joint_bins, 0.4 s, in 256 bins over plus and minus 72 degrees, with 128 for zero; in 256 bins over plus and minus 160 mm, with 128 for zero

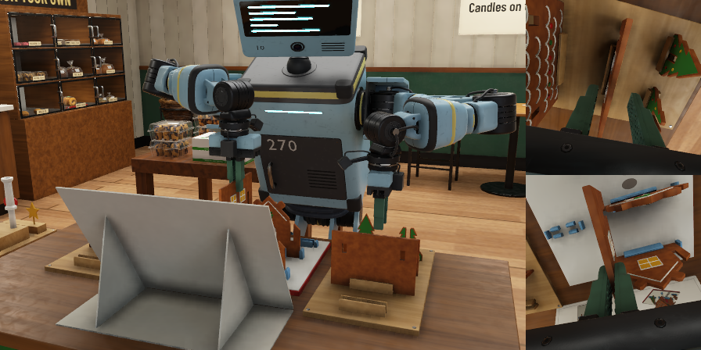R joints 134 11 -103 80 -71 84 -113, 528 -18 188, 0 0 -100, 1 100 0, 6. L joints 124 60 -99 112 93 -87 -39, 468 305 119, 1 0 -100, -100 0 -1, 36. Torso joints 417. Base. Camera 1628 480 515, -90 -35 -24, -36 93 -1

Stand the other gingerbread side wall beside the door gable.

127 128 128 128 127 127 125 0 128 128 128 128 128 128 128 83 128 128 128 128
